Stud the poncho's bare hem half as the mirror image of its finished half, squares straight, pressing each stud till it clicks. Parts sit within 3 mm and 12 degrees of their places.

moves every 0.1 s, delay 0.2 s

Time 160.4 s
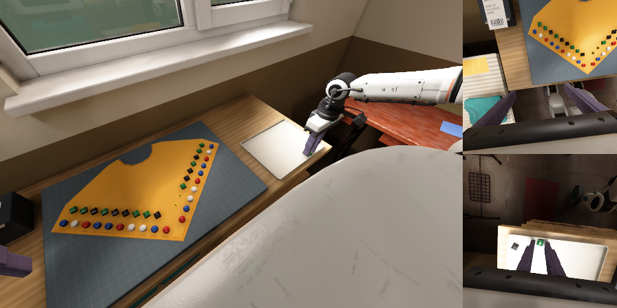C550 R577629360500600500418500443025e617532304 L414575249500600500580500560128e378525186

R500500500
R500500500500500500475
hold
hold
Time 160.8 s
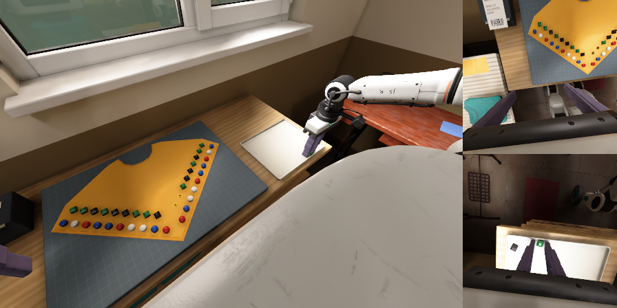C550 R577630360500600500418500443017e616533304 L414575249500600500580500560128e378525186

hold
hold
hold
R500492500
R499483499500499500500
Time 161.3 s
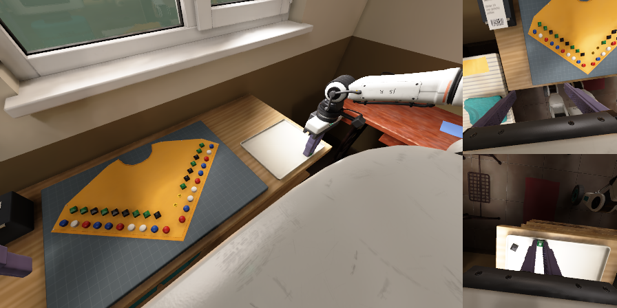C550 R577630360500600500418500443015e616533304 L414575249500600500580500560128e378525186

R493477497500495500500
R484476494500490500500
R473478489500486500500
R462481485499483500500
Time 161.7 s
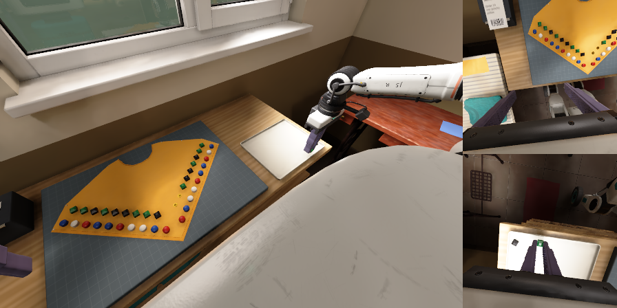C550 R575623359500600500421500439015e617531303 L414575249500600500580500560128e378525186

R454487481499481500500
R450494480500481500500
R448498479500482500500
R448499479499482500500
